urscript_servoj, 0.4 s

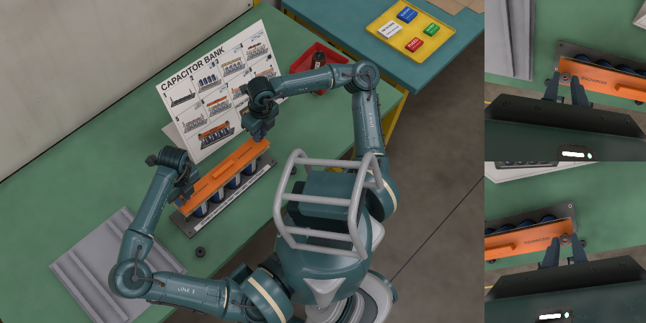R joints 124 38 -98 104 -60 97 -116, 401 -142 149, -1 0 -100, 3 -100 0, 23. L joints 125 42 -99 105 -61 98 -115, 399 166 148, 0 2 -100, 2 -100 -2, 23. Torso joints 244. Base. Camera -193 475 1394, 39 -35 -85, -69 -72 -1
servoj([2.1724, 0.6623, -1.7113, 1.8074, -1.0528, 1.6960, -2.0250]) # right
rq_move(203) # right
servoj([2.1866, 0.7258, -1.7275, 1.8384, -1.0674, 1.7162, -2.0151]) # left
rq_move(202) # left
set_torso([0.244])
set_base([0.000, 0.000, 0.0000])

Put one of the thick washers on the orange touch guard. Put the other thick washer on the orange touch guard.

servoj([2.1538, 0.6689, -1.7171, 1.8276, -1.0708, 1.6773, -2.0171]) # right
rq_move(255) # right
servoj([2.1702, 0.7376, -1.7335, 1.8658, -1.0835, 1.6968, -2.0051]) # left
rq_move(255) # left
set_base([0.000, 0.000, -0.0001])
